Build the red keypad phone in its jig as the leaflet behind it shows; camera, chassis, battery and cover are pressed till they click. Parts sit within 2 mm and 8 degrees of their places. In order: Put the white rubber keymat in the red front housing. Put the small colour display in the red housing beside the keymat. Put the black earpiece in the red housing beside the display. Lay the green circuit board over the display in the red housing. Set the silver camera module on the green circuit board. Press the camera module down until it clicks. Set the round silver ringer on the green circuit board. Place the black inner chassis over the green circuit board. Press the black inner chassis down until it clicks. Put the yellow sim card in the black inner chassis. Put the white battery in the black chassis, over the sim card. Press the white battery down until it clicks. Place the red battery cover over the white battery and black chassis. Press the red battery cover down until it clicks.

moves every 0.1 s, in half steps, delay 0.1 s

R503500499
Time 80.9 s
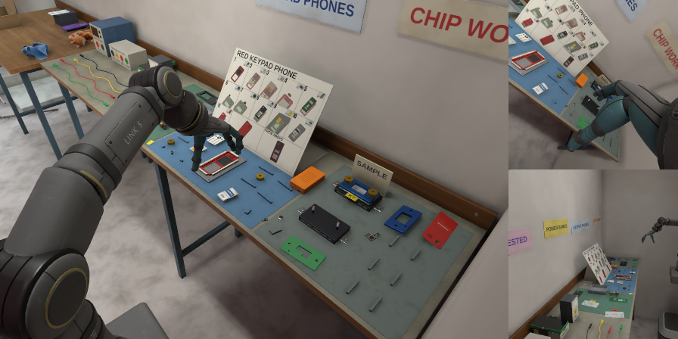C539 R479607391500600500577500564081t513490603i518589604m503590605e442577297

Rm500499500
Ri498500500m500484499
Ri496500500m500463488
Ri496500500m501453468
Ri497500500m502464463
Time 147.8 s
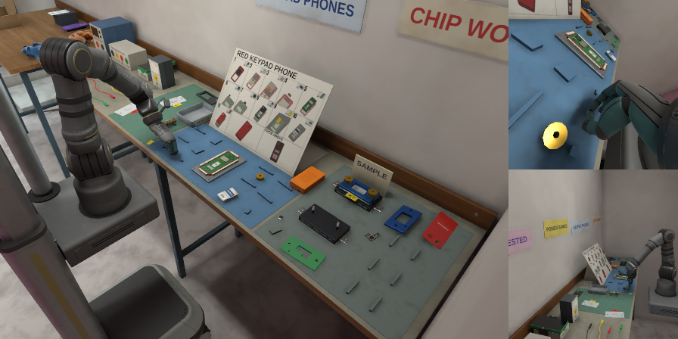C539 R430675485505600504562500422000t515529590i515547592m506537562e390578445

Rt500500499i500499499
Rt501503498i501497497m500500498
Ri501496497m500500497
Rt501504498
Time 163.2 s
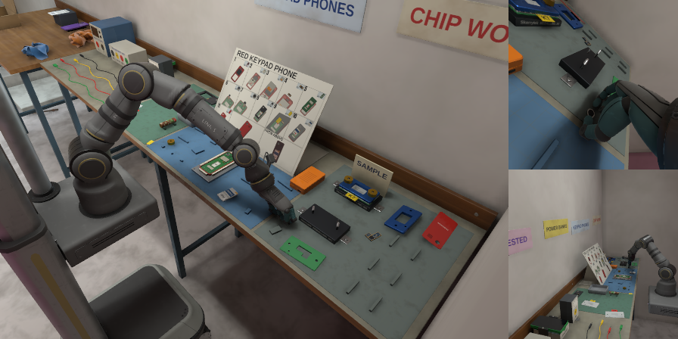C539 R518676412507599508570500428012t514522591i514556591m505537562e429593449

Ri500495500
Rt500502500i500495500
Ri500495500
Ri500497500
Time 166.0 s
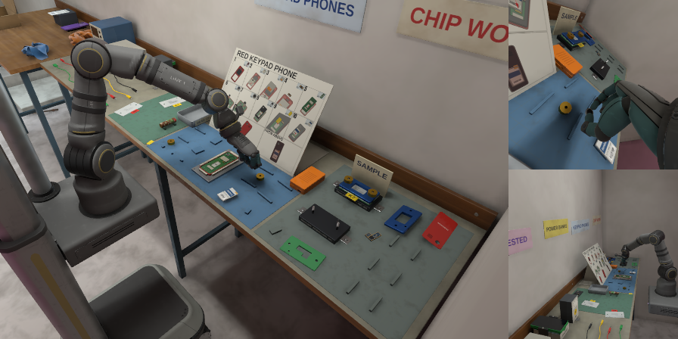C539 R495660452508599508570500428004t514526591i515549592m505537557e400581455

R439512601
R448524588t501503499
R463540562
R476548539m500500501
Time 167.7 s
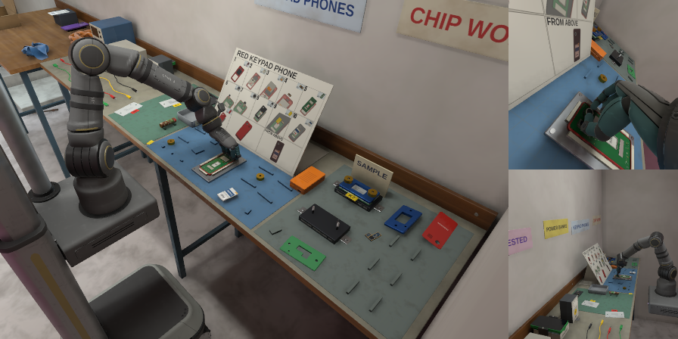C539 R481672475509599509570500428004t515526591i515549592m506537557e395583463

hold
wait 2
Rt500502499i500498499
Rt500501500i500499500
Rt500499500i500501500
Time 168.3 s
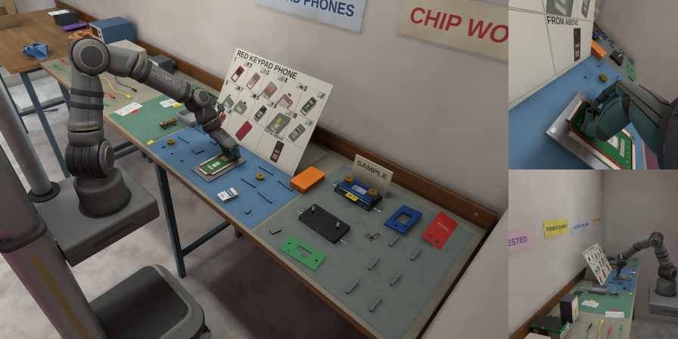C539 R481672475510599509570500428004t515526591i515549592m506537557e395583463

Rt500498500i500502500
Rt500497500i500503500
Ri499505500m500500502
Rt500499500m500500503
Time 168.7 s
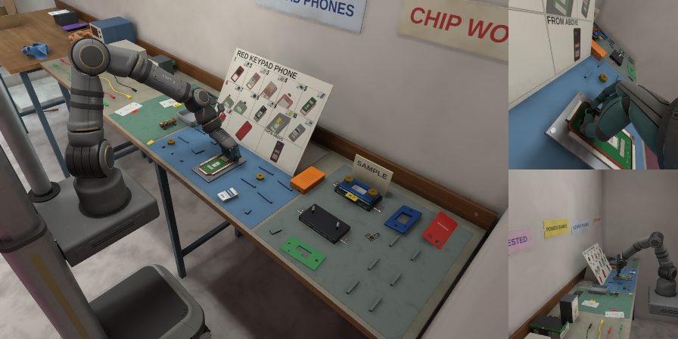C539 R481672475510599509570500428006t515525591i515550592m505537557e395583463

hold
R503498499
R503492499
R501486498
R496478495m500500501
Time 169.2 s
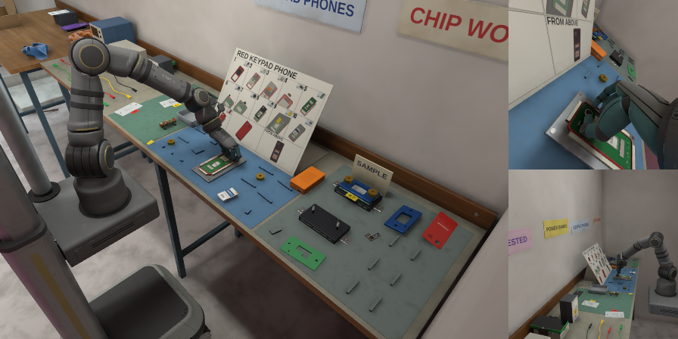C539 R481672475510599509570500428009t515524591i514555592m505537560e395583463

R491474492t500501500m500500502
R489476488
R487480487
hold
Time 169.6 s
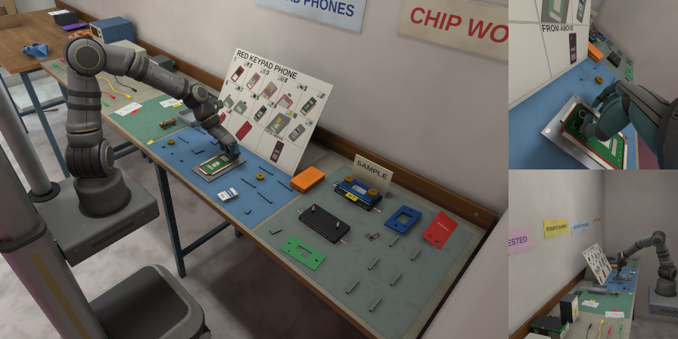C539 R480669474510599510570500428009t515524591i514555592m505536561e394581459

R496494495m500500501
hold
hold
hold
R497488505500496500500t499494500i499505500
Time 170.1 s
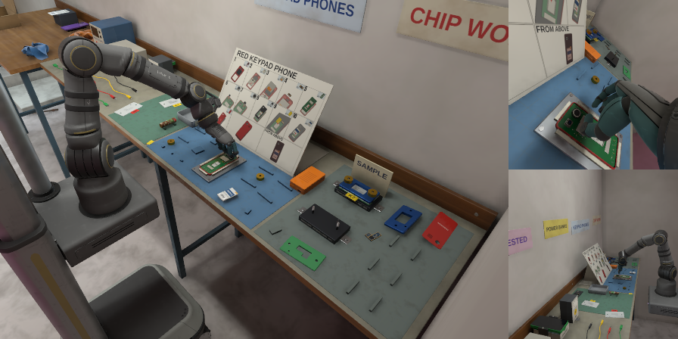C539 R478667473510599509570500428008t515525591i514555592m506536562e393580456

R489476512500490500500t499489500i499511499
R475466526500480500500t498484502i499515501
R458464541500472500500i499512501
R440474561499464502500
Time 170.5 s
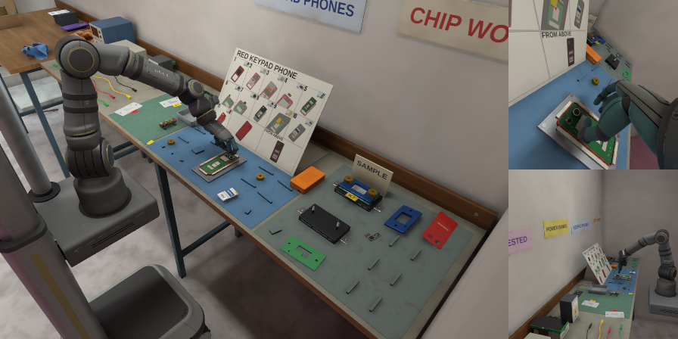C539 R477664474510599510572500431019t514518591i514562592m505536563e393579450

R424484577499458502500
R421494592499454502500
R422498604500452500500
R431500613499450502500
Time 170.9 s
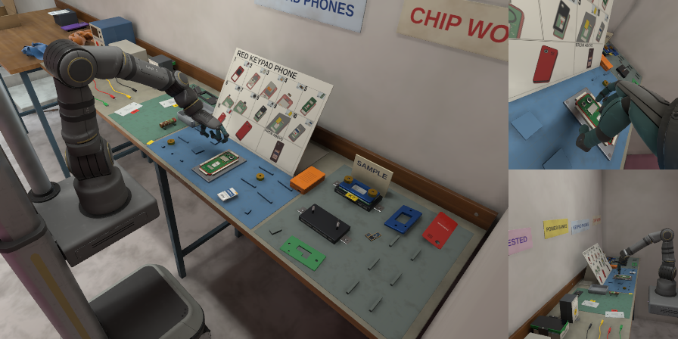C539 R466660486507599511587500450033t513508593i513571593m505536563e396577437

R439500618499450502500
R451500623499450502500
R458500626500450500500
R469500629500450500500e456516584
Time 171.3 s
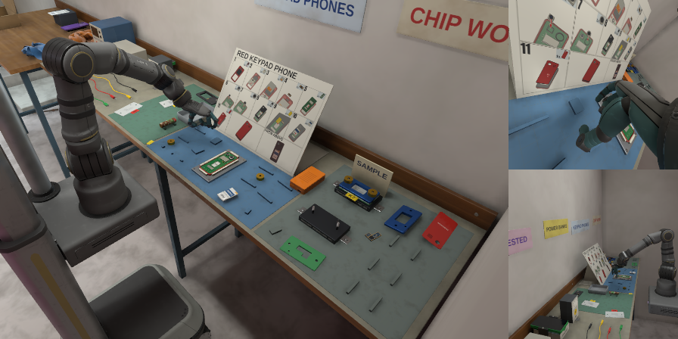C539 R455660506503599511597500476033t513508593i513571593m505536563e392578444

R478500630500450500500e461522587
R484500631502450501500
R490500633502450501500
R494500634502450501500
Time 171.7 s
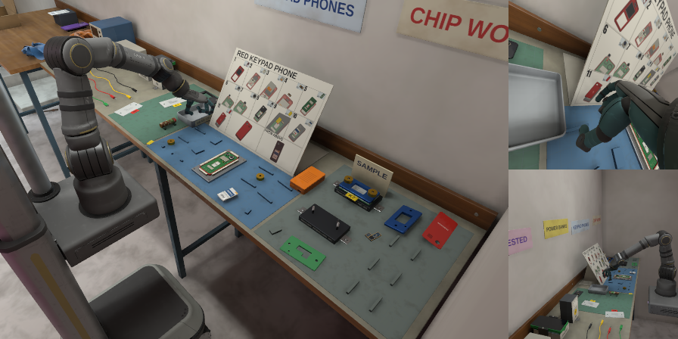C539 R450660527500599511600500504033t513508593i513571593m505536563e386581458

R500500635500450500500
R506500634500450500500
R512500633500450500500
R515500631502450501500
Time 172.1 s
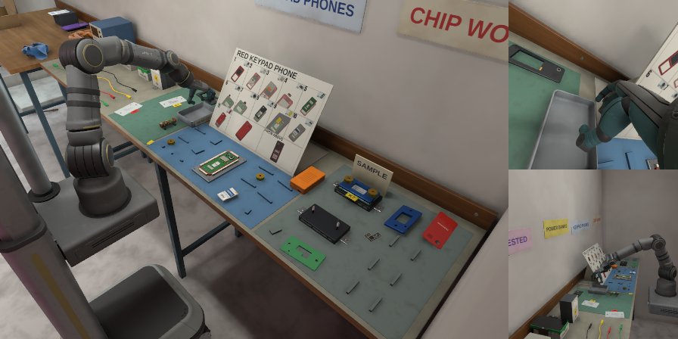C539 R449660549497599510595500532033t513508593i513571593m505536563e388587471

R519502626502452501500
R518508616503458499500
R518516602503466499500
R513530577503478499500
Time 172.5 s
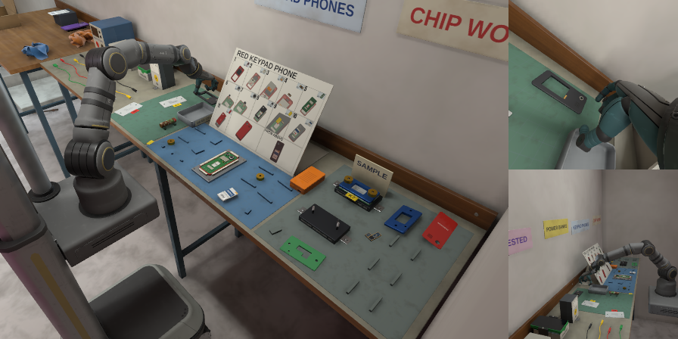C539 R452661571494600508582501557033t513508593i513571593m505536563e398597482

R511540551
R507542529
R504536515
R503522507
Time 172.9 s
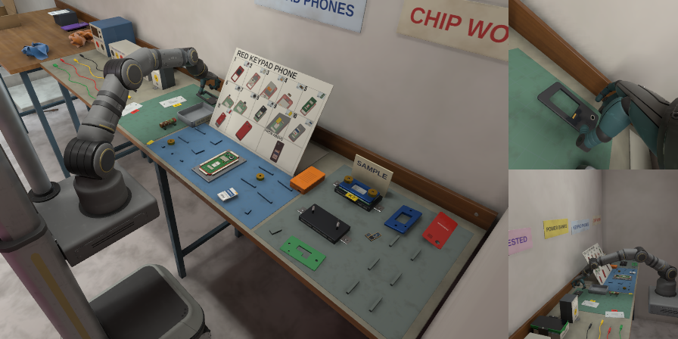C539 R453667581493599508576500565033t513508593i513571593m505536563e404607489

hold
hold
hold
R499504504
R496510509
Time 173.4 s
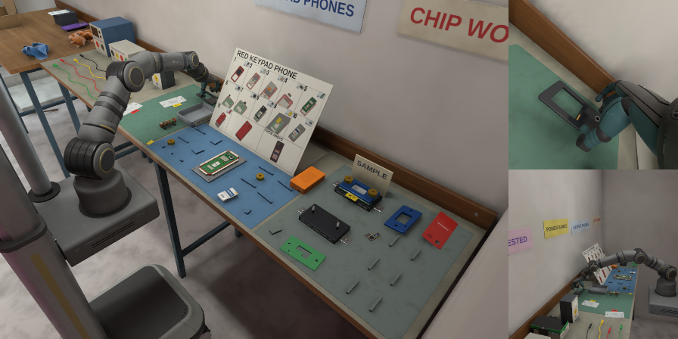C539 R454670583493599508576500565033t513508593i513571593m505536563e404609490

R495520511
R494526508
R497524505
R499518502
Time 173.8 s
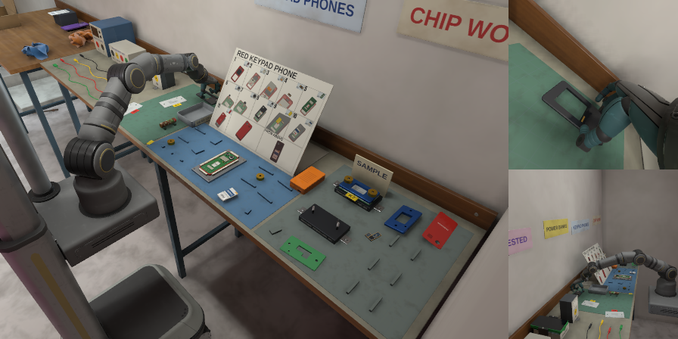C539 R453672584493599508576500565033t513508593i513571593m505536563e404611492

R500512500
hold
hold
hold
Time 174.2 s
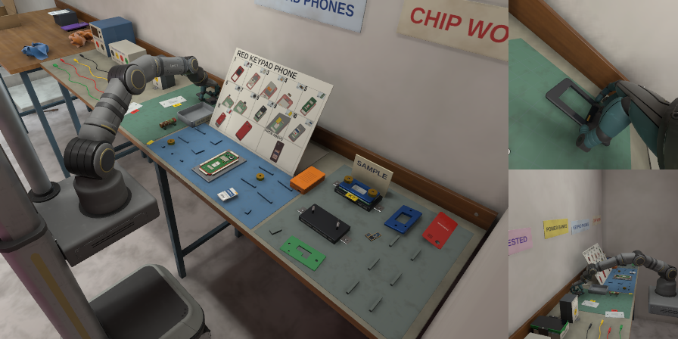C539 R452675585493599508576500565033t513508593i513571593m505536563e404612492

Rt500502498i500497498
R503498499t500505498i500495499
Ri500495499
Rt500501500i500499500
Rt500503500i500497499m500500498
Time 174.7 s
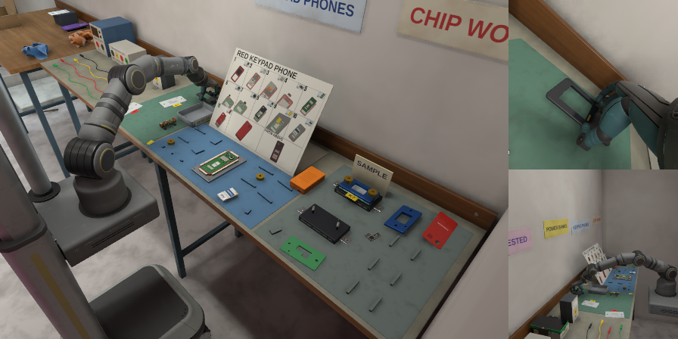C539 R453675585493599508576500565030t513510591i513569592m505536562e404612492

Rt500504500i500496499m500500497
hold
Rm500500497
Ri501496499m500500497
hold
Rm500500497
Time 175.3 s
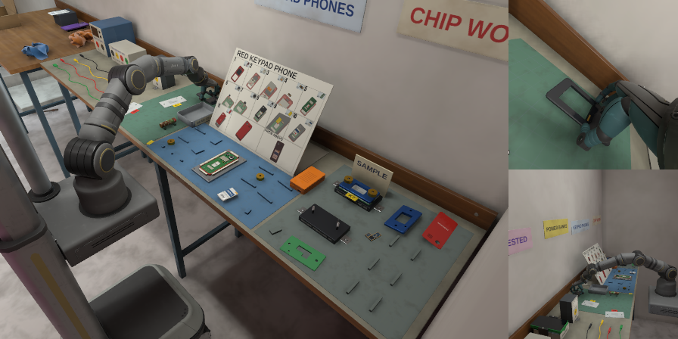C539 R453675585493599508576500565030t513510592i513569592m506537558e404613492

hold
hold
R501490498m500500498
R499476497
R497456498
